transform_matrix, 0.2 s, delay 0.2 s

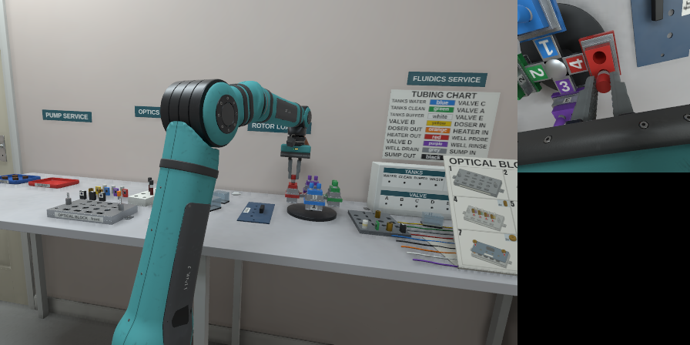R 630 -408 139, 0 0 -100, 29 96 0, 18. Base. Camera -320 -126 312, 97 -15 -17, -14 -99 5
matrix: -0.958 0.286 -0.004 0.630 0.286 0.958 0.003 -0.408 0.005 0.002 -1.000 0.139; gripper: 0.018
base: 0.000 0.000 0.000

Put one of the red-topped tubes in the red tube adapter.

matrix: -0.958 0.286 -0.003 0.630 0.286 0.958 0.003 -0.408 0.004 0.002 -1.000 0.130; gripper: 0.015
